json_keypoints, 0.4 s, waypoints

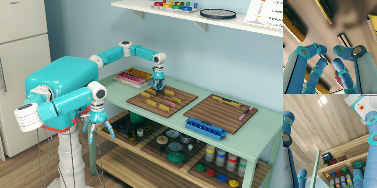R 391 -315 206, 0 0 -100, 0 100 0, 126, tips 0 -73 123, 72 0 123, 0 72 123, -72 0 123. L 413 493 88, -1 -1 -100, 9 100 -1, 18, tips 0 16 123, 16 0 123, 0 -16 123, -16 0 123. Base. Camera 989 -1382 1006, -31 84 -44, 93 36 2
{"right": {"points": [390.8, -314.8, 325.7, 391.0, -387.8, 205.6, 390.7, -241.7, 205.7], "thumb": [0.0, -72.6, 123.2], "index": [72.4, 0.0, 123.3], "middle": [0.0, 72.4, 123.3], "ring": [-72.4, 0.0, 123.3]}, "left": {"points": [413.5, 494.4, 208.2, 414.5, 512.1, 88.0, 410.9, 474.4, 88.4], "thumb": [0.0, 15.8, 123.2], "index": [15.8, 0.0, 123.4], "middle": [0.0, -15.5, 123.2], "ring": [-16.1, 0.0, 123.3]}, "base": [0.0, 0.0, 0.000]}

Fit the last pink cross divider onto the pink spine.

{"right": {"points": [391.2, -314.7, 325.8, 391.2, -387.6, 205.7, 390.9, -241.5, 205.8], "middle": [0.0, 72.3, 123.3], "ring": [-72.3, 0.0, 123.3]}, "left": {"points": [534.8, 411.6, 202.9, 527.0, 428.9, 82.9, 541.7, 394.2, 82.8], "thumb": [0.0, 16.0, 122.8], "index": [15.9, 0.0, 123.4], "middle": [0.0, -15.2, 122.8], "ring": [-16.2, 0.0, 122.8]}, "base": [-0.1, 0.0, 0.000]}
